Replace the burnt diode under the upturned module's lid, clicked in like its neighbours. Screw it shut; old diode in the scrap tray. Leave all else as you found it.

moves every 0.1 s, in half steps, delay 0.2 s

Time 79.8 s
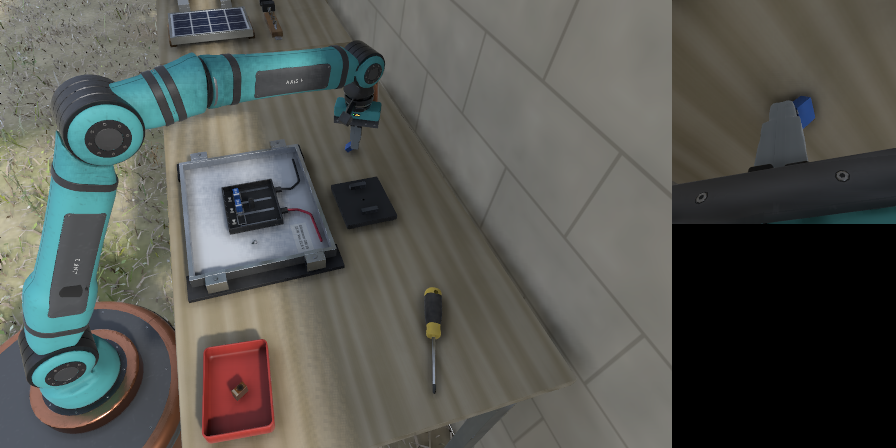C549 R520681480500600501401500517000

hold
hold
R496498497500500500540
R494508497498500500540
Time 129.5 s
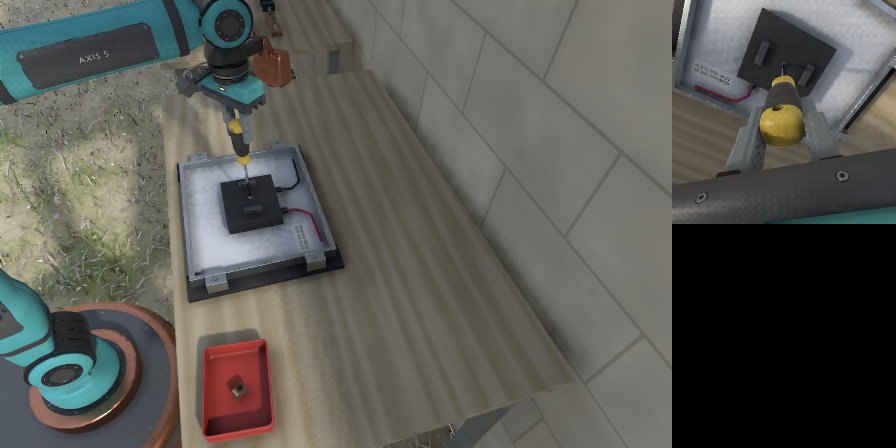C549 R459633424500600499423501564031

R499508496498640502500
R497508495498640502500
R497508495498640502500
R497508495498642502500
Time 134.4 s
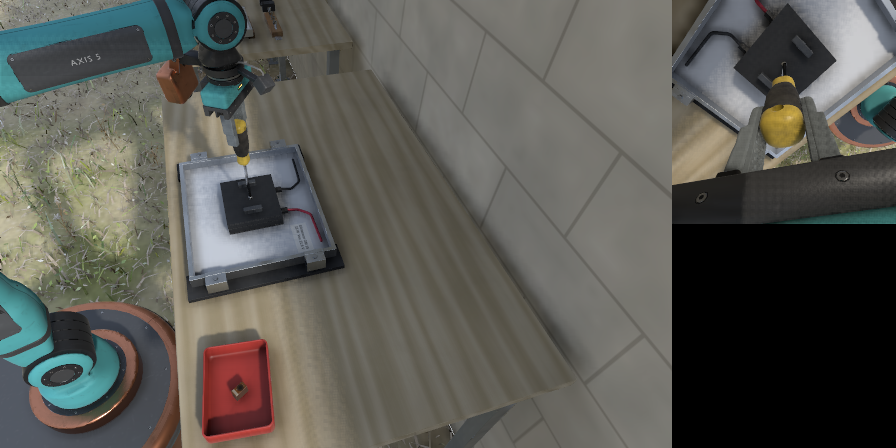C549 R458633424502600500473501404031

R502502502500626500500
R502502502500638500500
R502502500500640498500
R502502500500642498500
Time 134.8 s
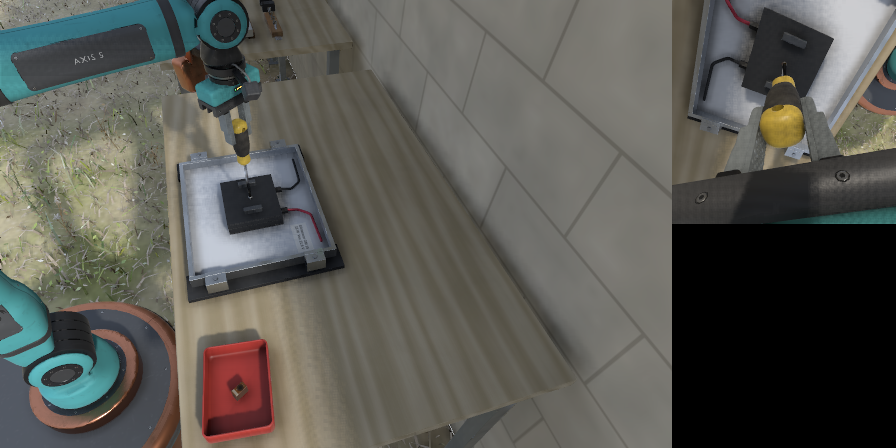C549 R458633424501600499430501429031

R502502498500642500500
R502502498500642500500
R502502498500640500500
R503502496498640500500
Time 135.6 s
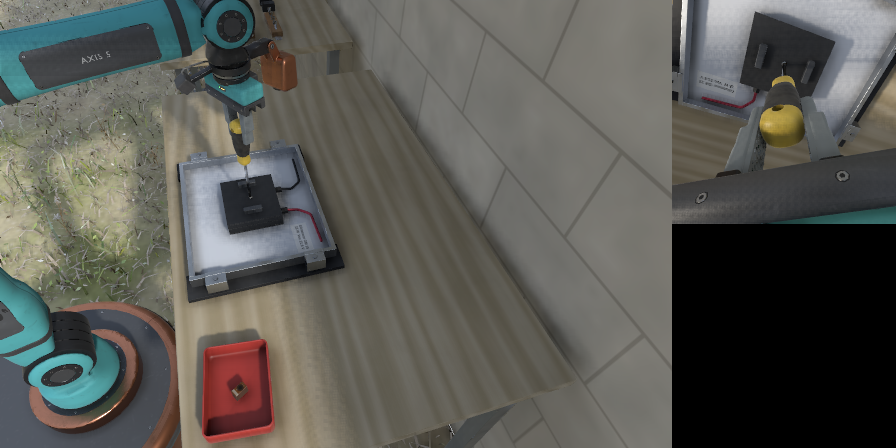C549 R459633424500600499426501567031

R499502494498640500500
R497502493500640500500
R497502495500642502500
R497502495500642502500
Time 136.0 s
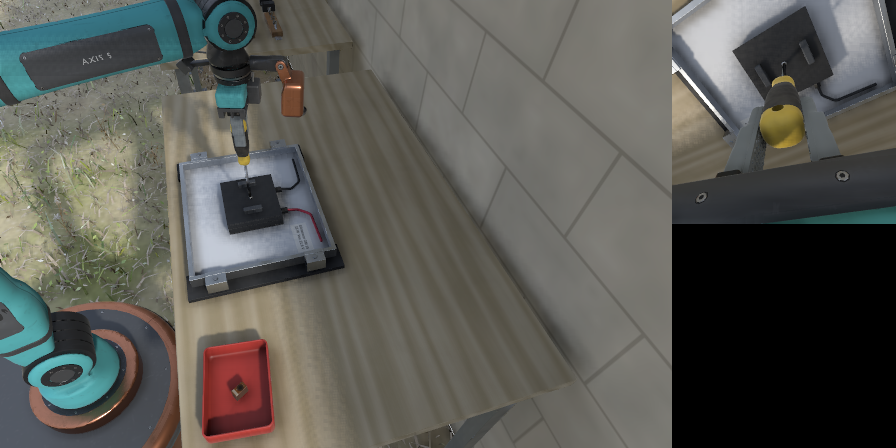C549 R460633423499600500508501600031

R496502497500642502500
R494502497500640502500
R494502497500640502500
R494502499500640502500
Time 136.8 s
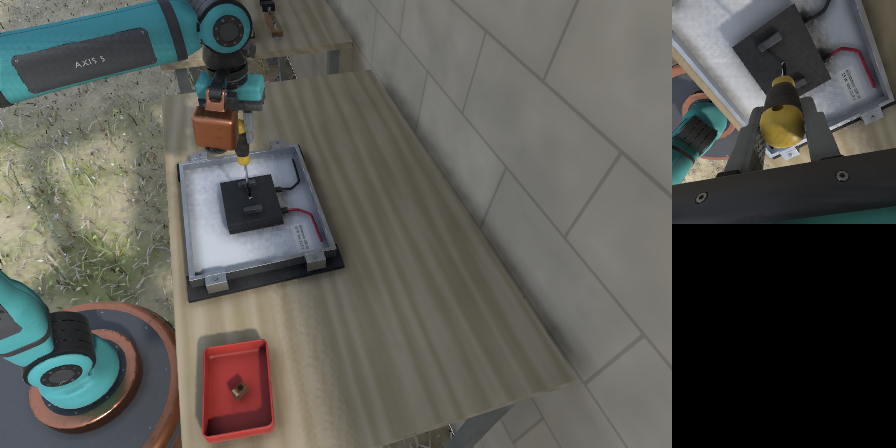C549 R459633423500600501600500497031

R500484500500420500500
R502492498502382500500
R504496501502366500500
R502498500500364498500
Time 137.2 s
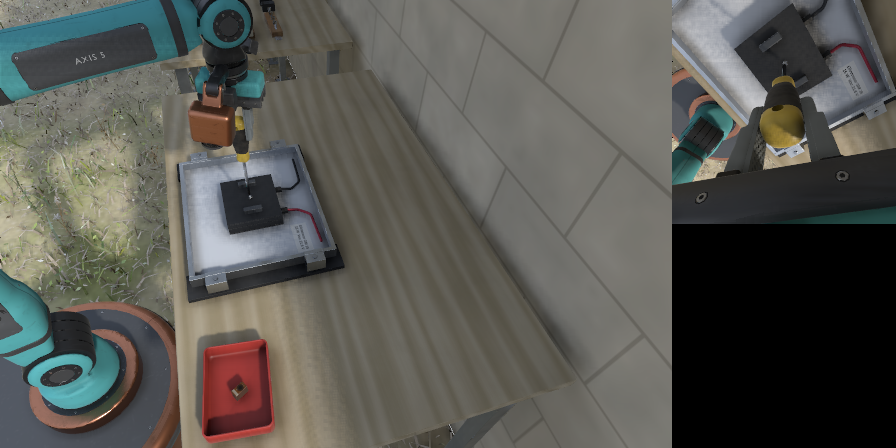C549 R459631423499600501600501501031

R502498502500362498500
R500498502500362498500
R500498502500362500500
R499498504500362500500
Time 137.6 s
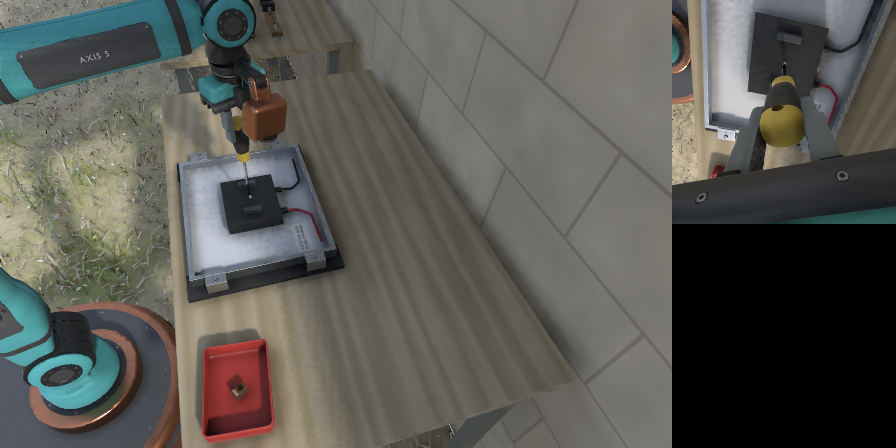C549 R459631423498600500569501573031

R497496504500362500500
R497496504502360500500
R495496503502360500500
R495498503502362500500
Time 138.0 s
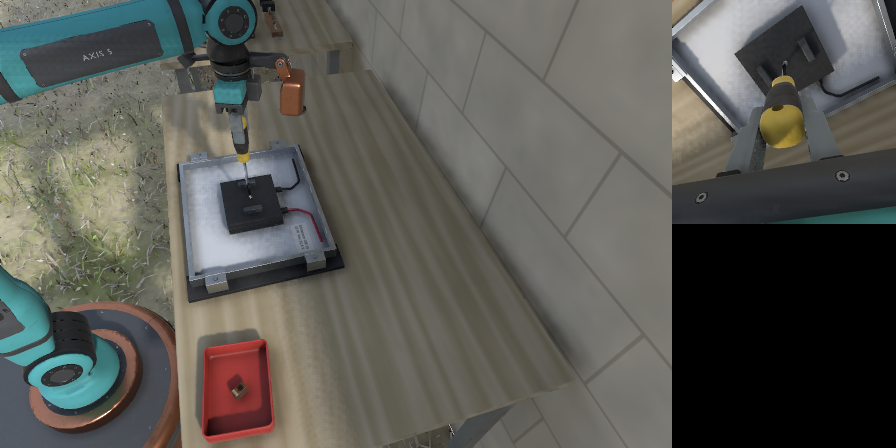C549 R460631424499600498495502600031

R496498501500362500500
R496498501500362500500
R494498499500360500500
R494498499502362500500
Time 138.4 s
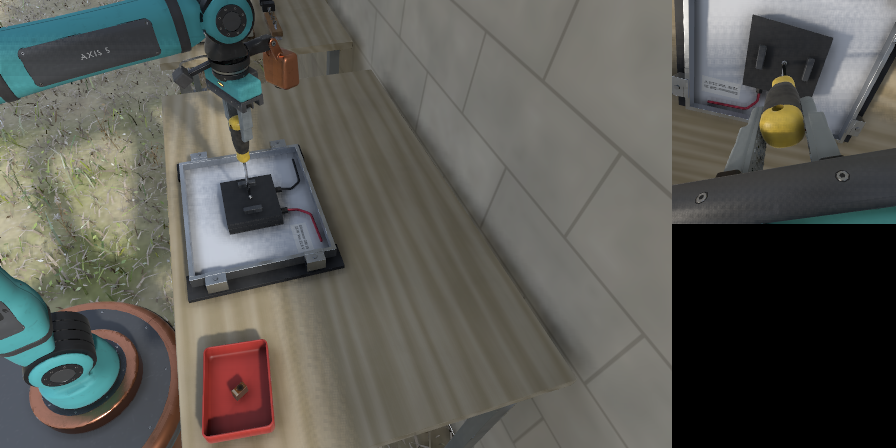C549 R459631424500600498423501564031

R494498499502362500500
R494498499500362500500
R494498497500360500500
R494498497500360500500
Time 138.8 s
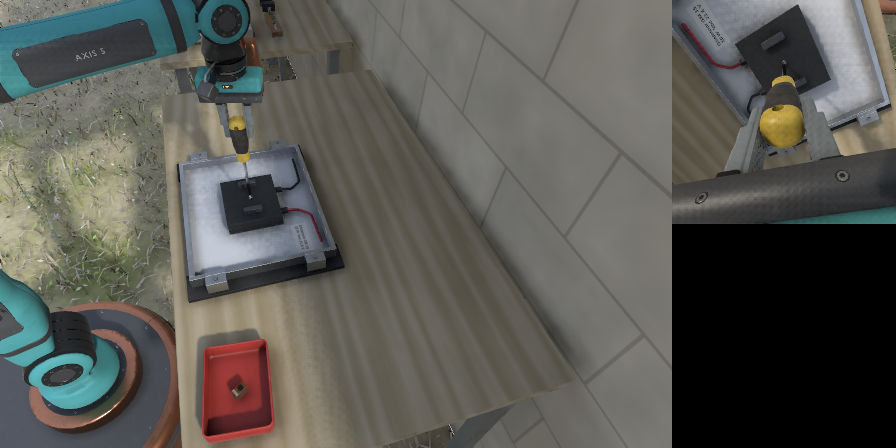C549 R458631424501600499401501489031

R495498495500362500500
R497498495500364500500
R497504495498398500500
R496514497
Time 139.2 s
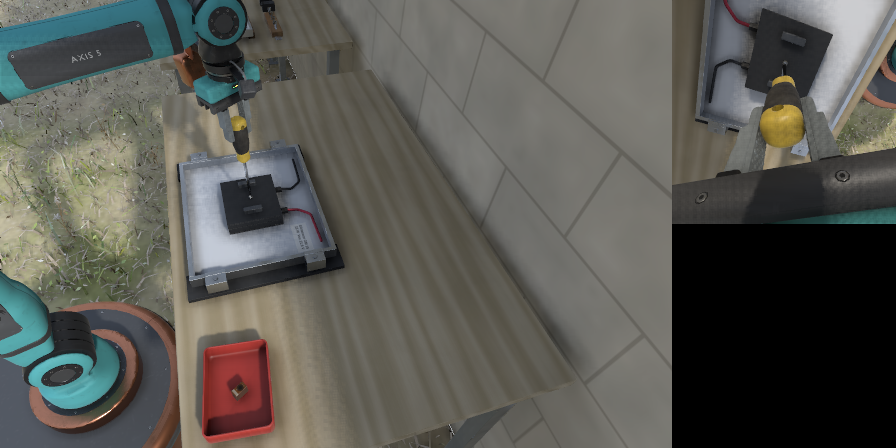C549 R458631424502600501440502420031

R498514500500514500500
R500508502500576500500
R500504502500616500500
R502504502500634500500
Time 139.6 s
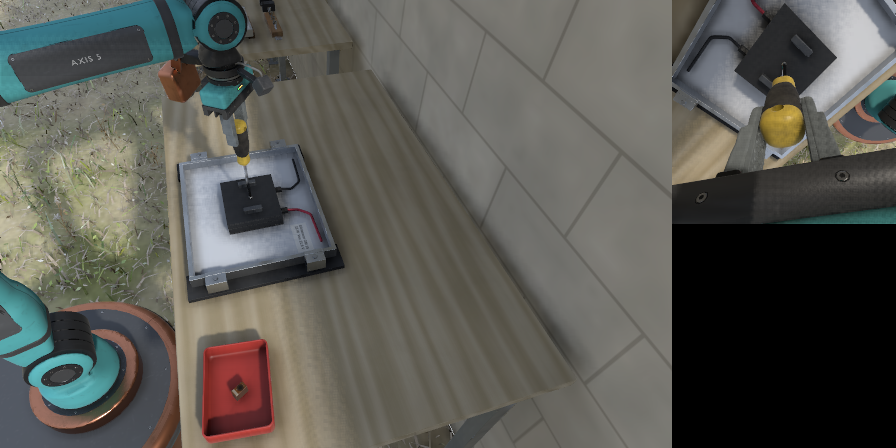C549 R458633424502600500467501405031

R502504500500638500500
R502504500500640500500
R502504500500640500500
R502504498500642500500
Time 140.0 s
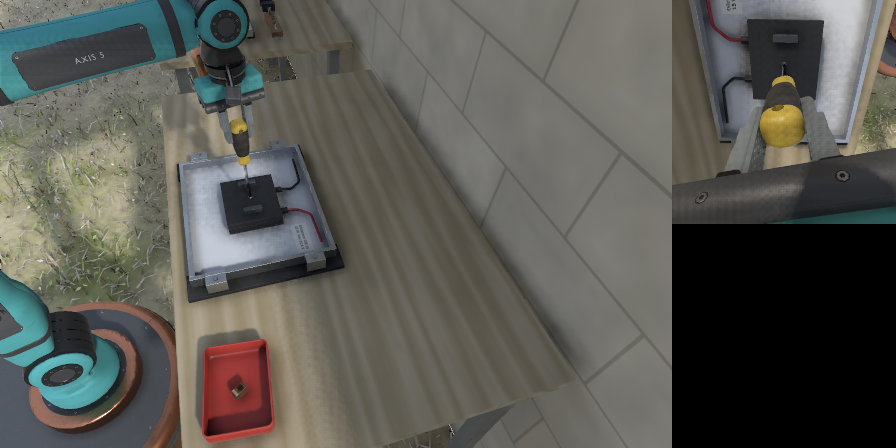C549 R458633424502600499409501458031

R502504498500642500500
R503504496500642500500
R503504496500640500500
R501504496500640500500
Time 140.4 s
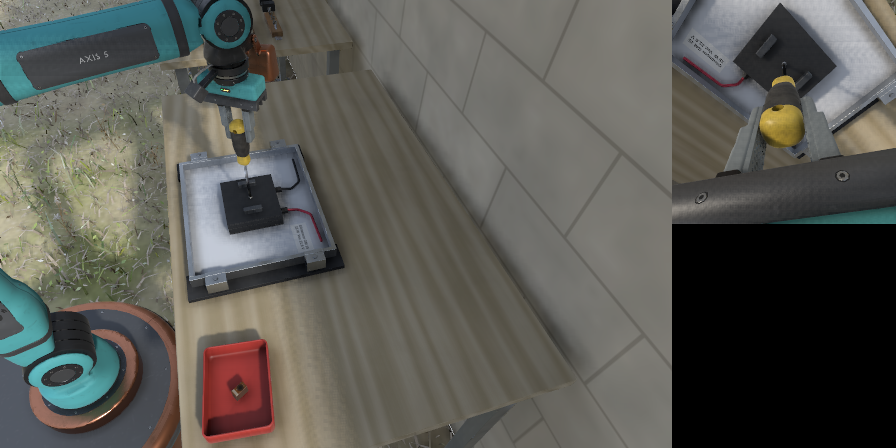C549 R459633424500600499408501538031

R501504496500640500500
R499504496498642500500
R499504496500642502500
R499504496500640502500
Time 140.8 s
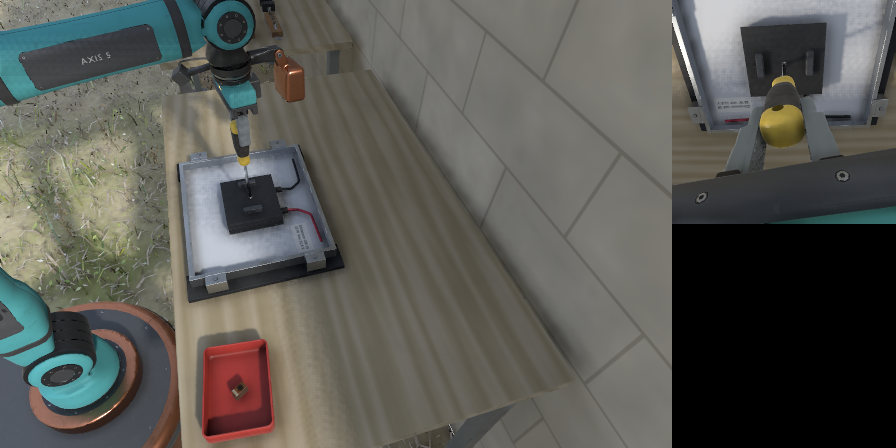C549 R459633424499600499464501593031

R497504495500640502500
R496504497500640502500
R494504497500642502500
R494504497500642502500
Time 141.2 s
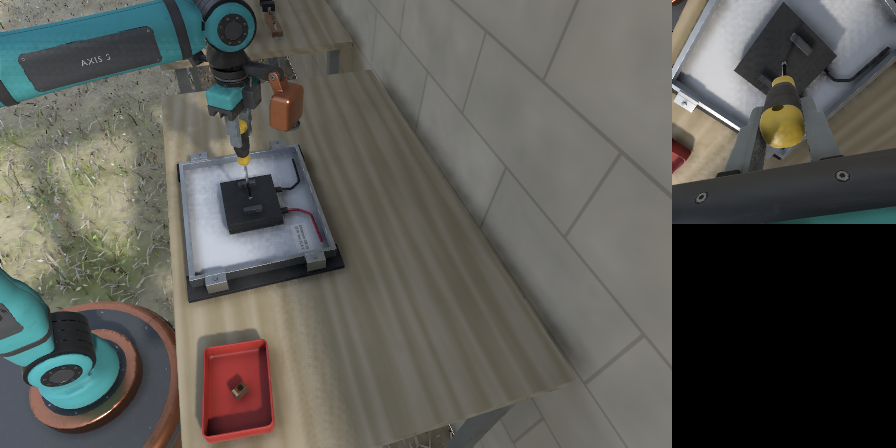C549 R459633423499600500534500594031

R494504497500640502500
R494504499500640502500
R494504499500640502500
R496504499500608502500
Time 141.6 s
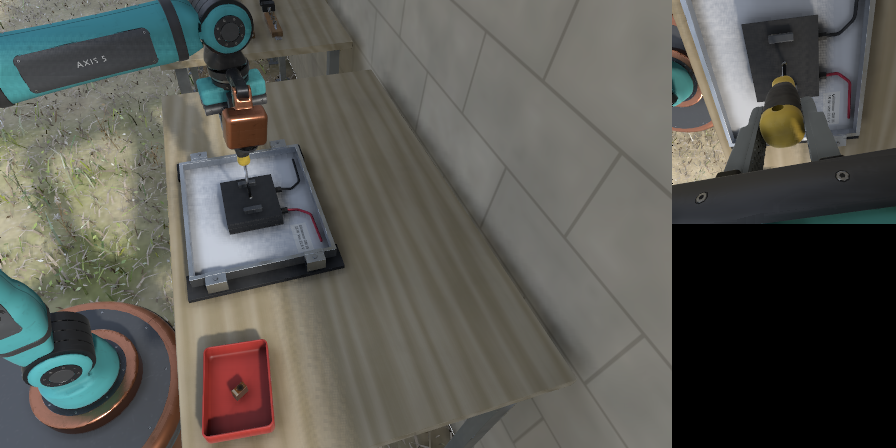C549 R459633423499600501595500530031

R496504499502564502500
hold
hold
hold
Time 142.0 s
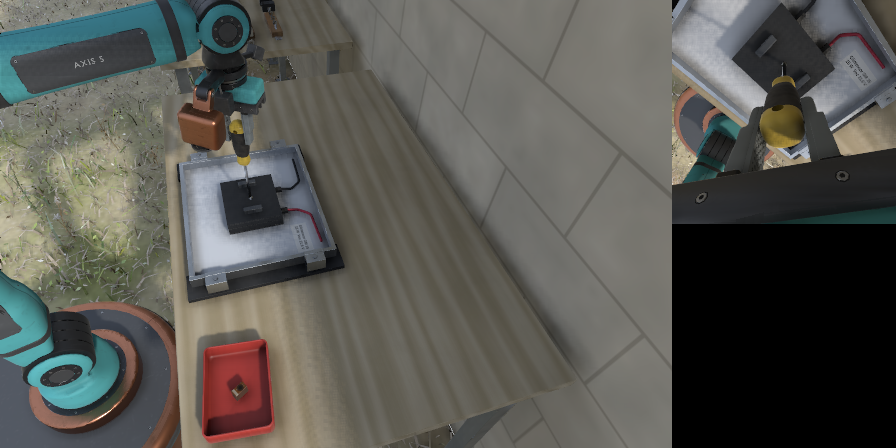C549 R458633423500600502597500474031

hold
R498494500
R498484500500494502500
R500482500500456500500
R500484500500412500500
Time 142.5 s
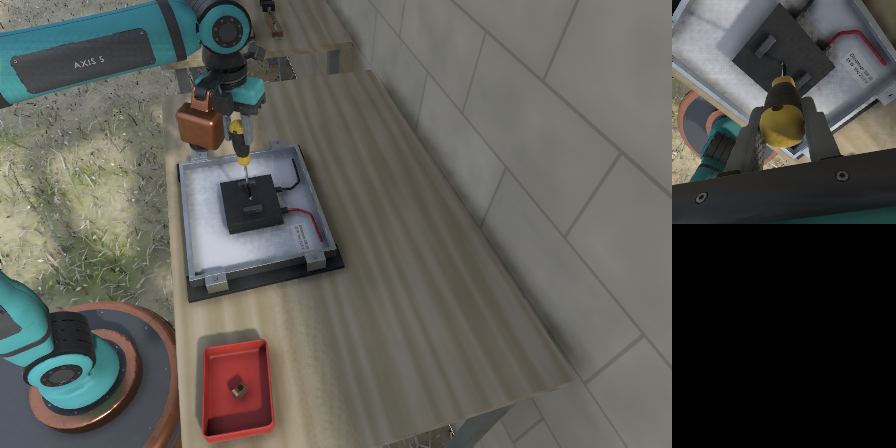C549 R458633423500600502596501473031

R502492498500380500500
R502496500500366500500
R502498500500362500500
R502498502500362498500
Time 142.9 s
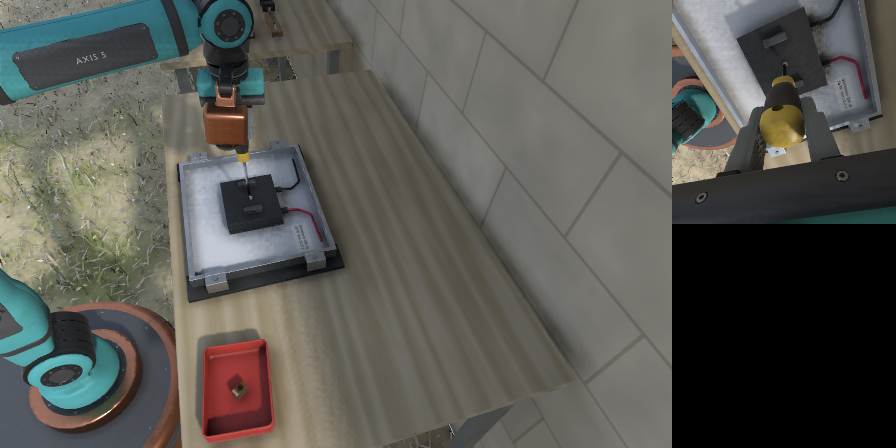C549 R459631423498600501598501522031

R502498502500362498500
R499498504502362498500
R499496504500360500500
R497496504500360500500
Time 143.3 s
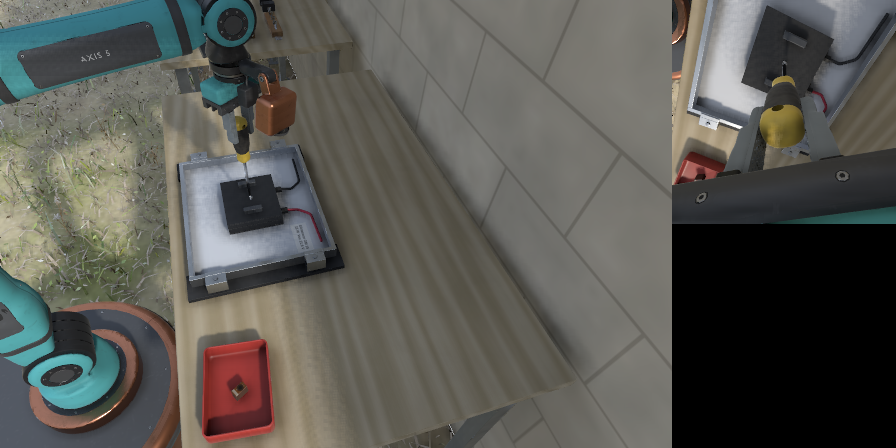C549 R459631423498600499551501586031

R497498504500362500500
R495498503502362500500
R496498501500362500500
R496496501500362500500
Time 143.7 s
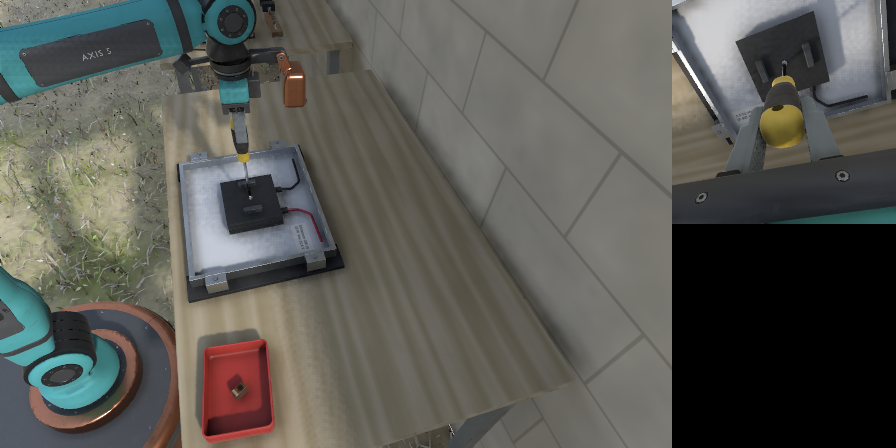C549 R459631424499600498472501596031

R496498501500362500500
R494498501500362500500
R494498499500360500500
R494498499500360500500
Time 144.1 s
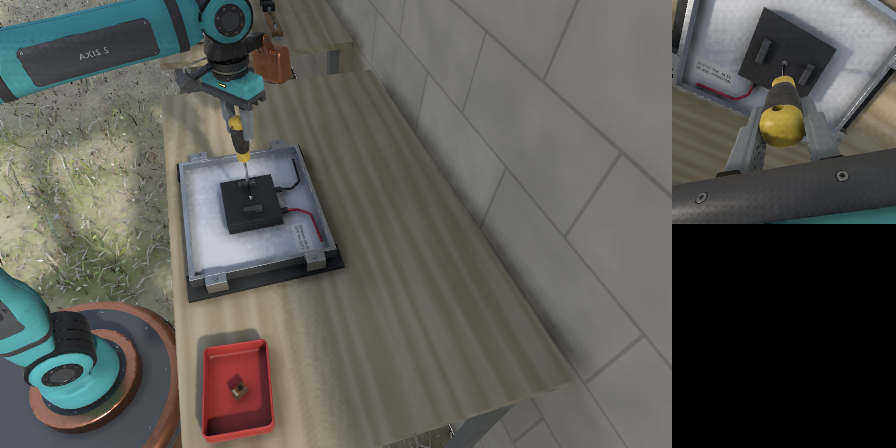C549 R459631425501600498411502546031

R494498497500360502500
R494498497500362502500
R495498495500362500500
R495498495500362500500
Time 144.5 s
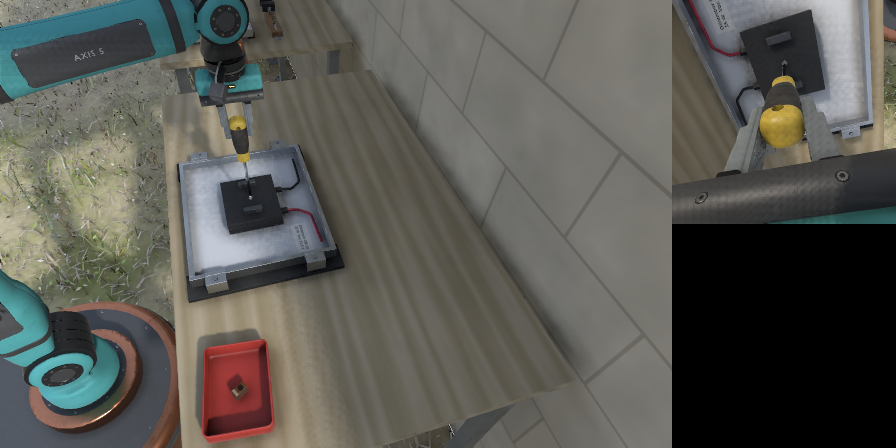C549 R458631424502600499406501466031

R495498495500366500500
R496506497500402500500
R498514498500446500500
R498514500
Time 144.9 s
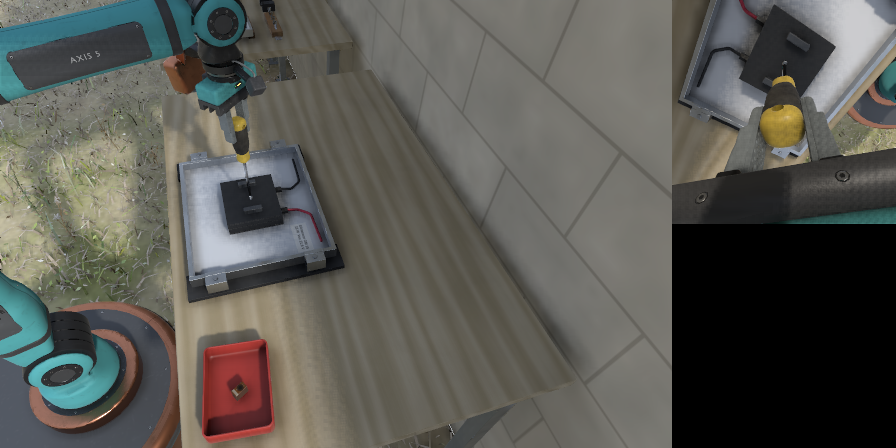C549 R458631424502600501458501409031

hold
hold
R498502500500500500500
hold
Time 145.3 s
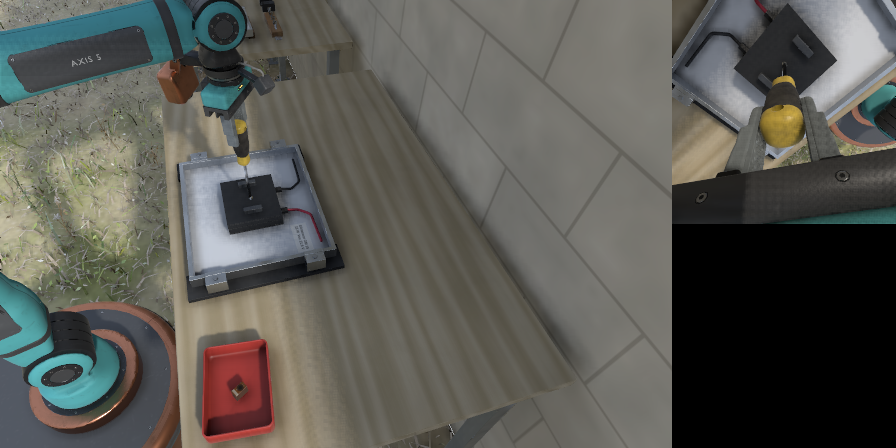C549 R458633424502600500472501404031

hold
R500502500500546500500
R500502502500592500500
R502502502500626500500
R502502502500636500500
R502502500500640500500
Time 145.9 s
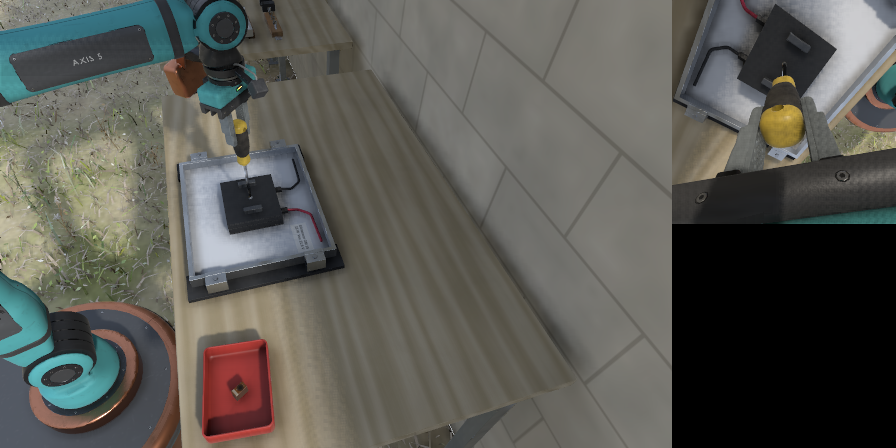C549 R458633424502600500445501417031

R502502500500640500500
R502502498500642498500
R502502498500642500500
R502502498500642500500
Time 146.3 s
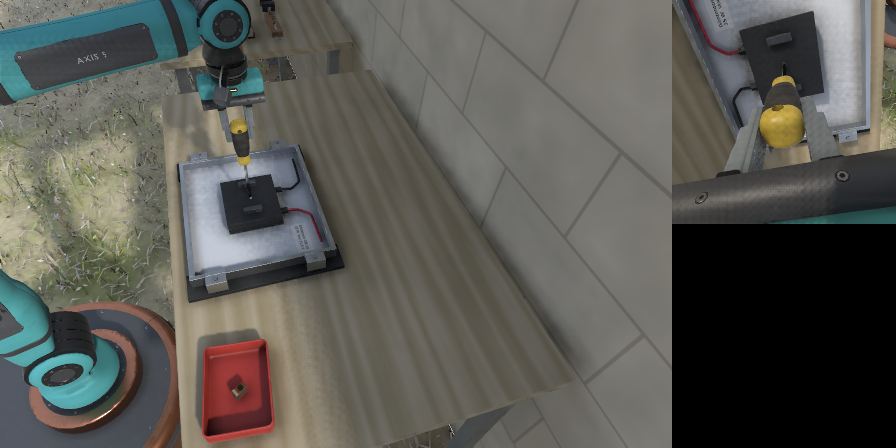C549 R458633425501600499404501472031

R503502496500640500500
R501502496500640500500
R501502496500640500500
R499502496498642500500
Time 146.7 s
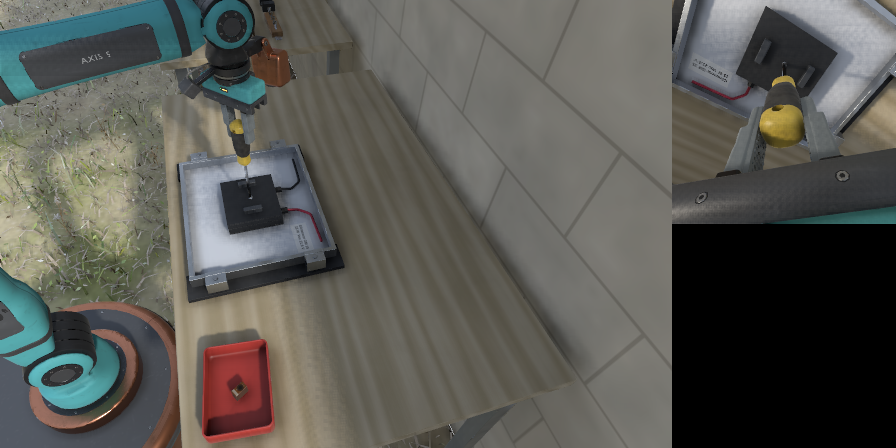C549 R459633424500600498419501559031

R499502496498642500500
R499502496500642500500
R497502495500640500500
R497504495500640502500
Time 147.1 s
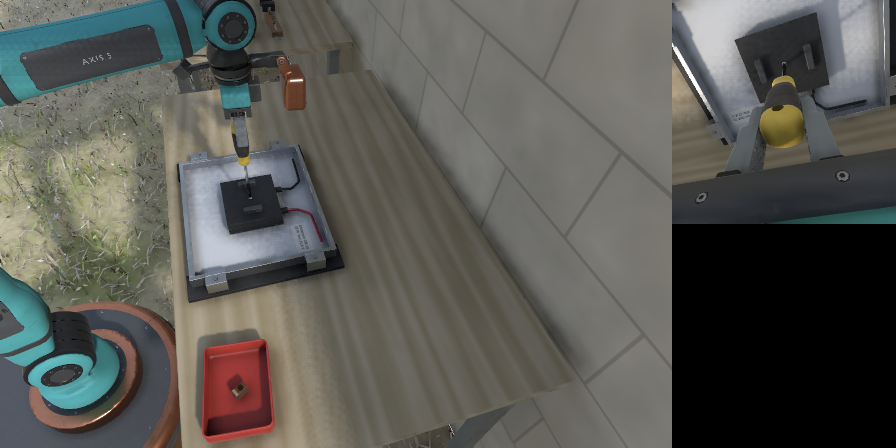C549 R459633424499600499488501599031

R496504497500640502500
R496504497500642502500
R494504497500642502500
R494504497500642502500
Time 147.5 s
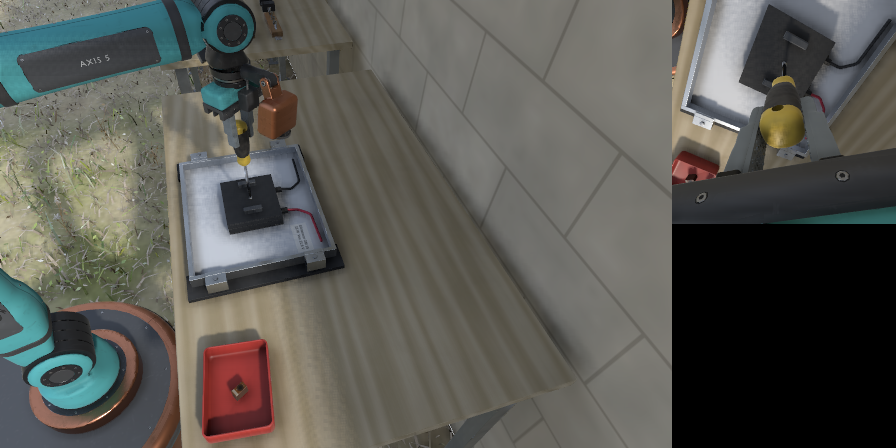C549 R459633423499600500556500583031

R494504499500640502500
R494502499500636502500
R496494499500600502500
R496486499500552500500
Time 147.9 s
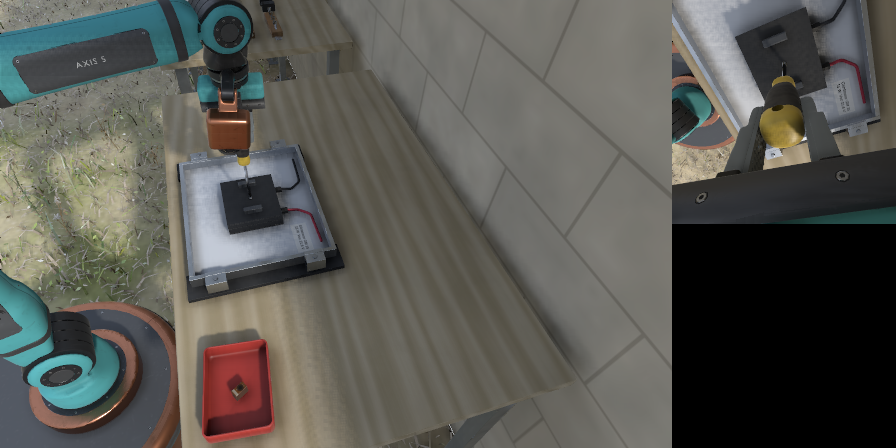C549 R459633423499600501600500506031

R498484500500480500500
R500484500500422500500
R502492500500382500500
R504496501500366500500
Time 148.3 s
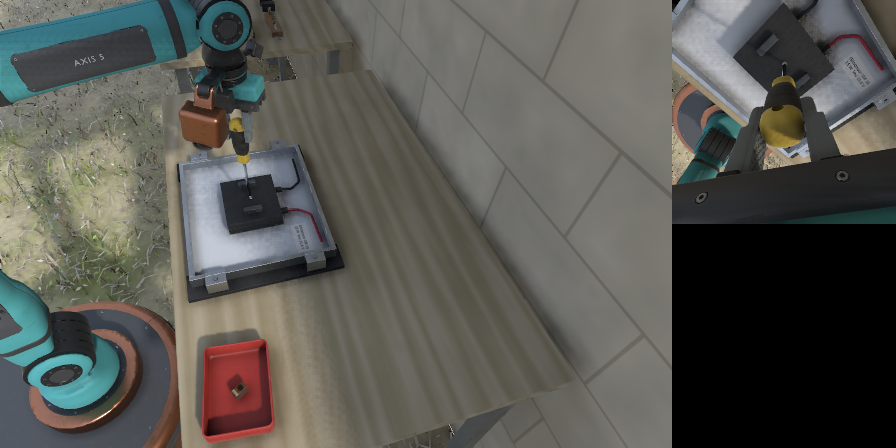C549 R458632423499600501599501484031

R502498500500362500500
R502498500500362500500
R500498502500362500500
R500498502502362500500
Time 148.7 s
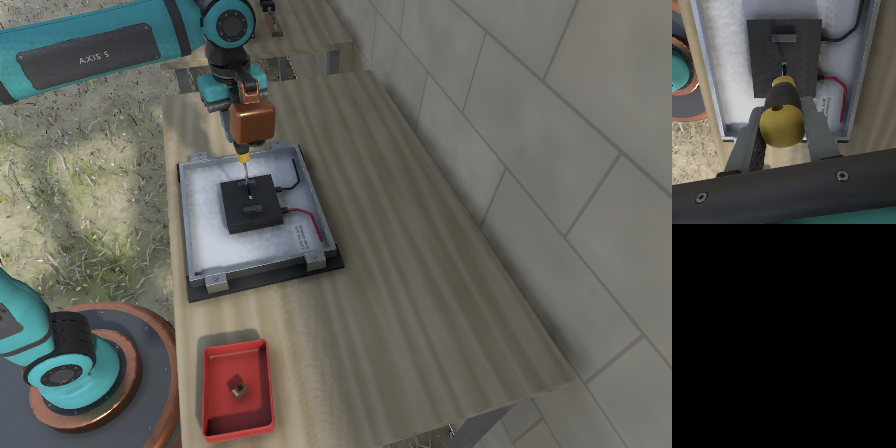C549 R459631423498600500587501549031

R499496504502362500500
R499496504502362498500
R497496504500362498500
R495498503500360498500
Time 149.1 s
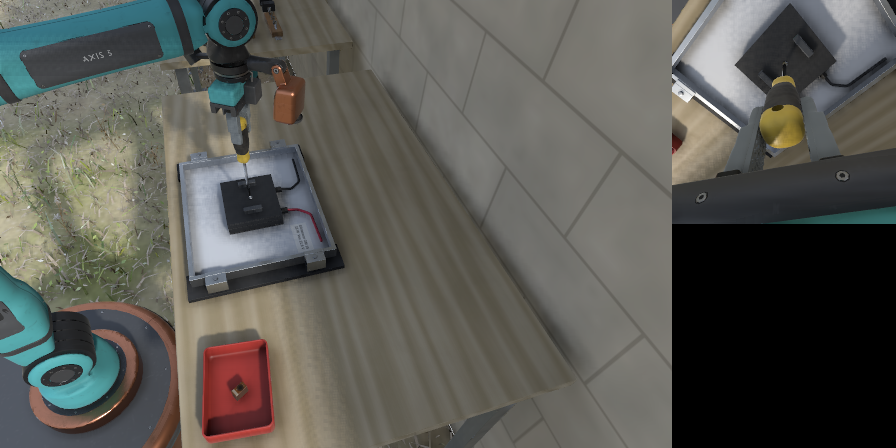C549 R460631424498600499515501599031

R495498503500360500500
R496498501500362500500
R496498501500362500500
R494498499500362500500
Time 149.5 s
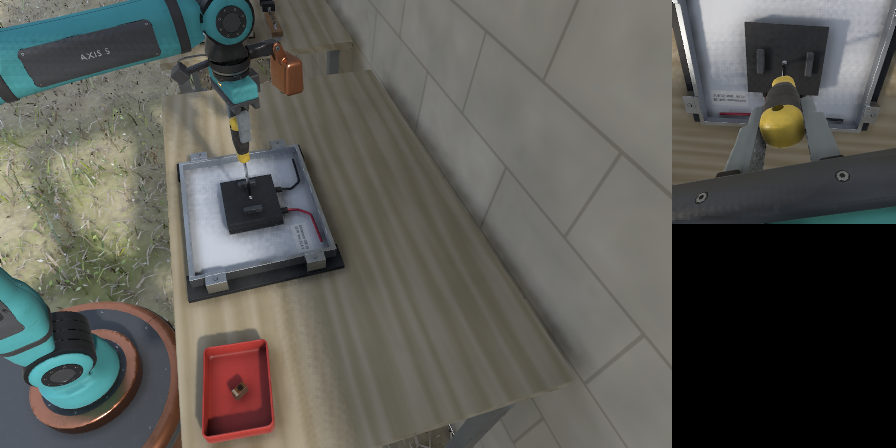C549 R459632424500600498438502578031

R494498499500362500500
R494498499500362502500
R494498499500362502500
R494498497500360502500
